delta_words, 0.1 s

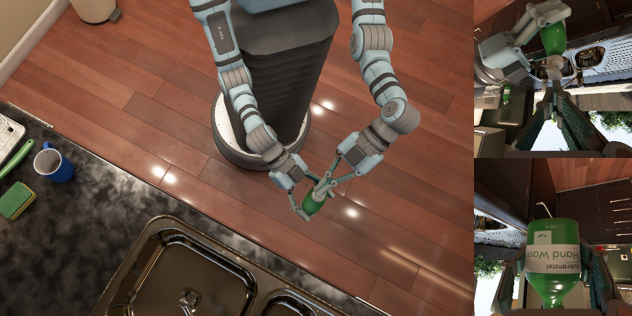R 192 1026 215, 62 51 -59, 69 0 72, 75. L 183 888 223, -62 61 -50, 63 0 -78, 0. Camera 1141, -1 95 32, 100 1 0

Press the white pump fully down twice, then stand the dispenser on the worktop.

R up 3 tipaway 0 close 10 L down 20 away 1 tipaway 0
